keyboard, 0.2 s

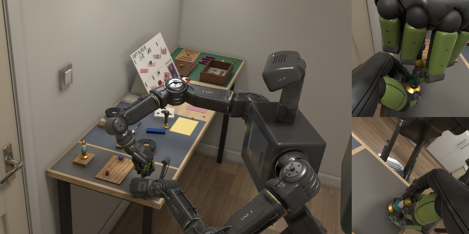R -47 1014 1351, 0 100 1, 99 0 -17, 10, tips 14 33 124, 24 58 126, 7 59 125, -10 40 61, -21 40 55. L -47 1081 1348, 5 70 71, 99 3 -10, 14, tips 17 -27 124, 15 -66 125, 6 -45 63, -10 -43 56, -22 -42 51. Base. Camera 1094, 4 49 87, 100 -8 0

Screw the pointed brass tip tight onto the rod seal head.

R> w1 e23 x10 thumb 1 3 -1 index 0 -1 -1 middle -1 -2 -1 ring 0 0 -1 little 0 1 -1 L> x14
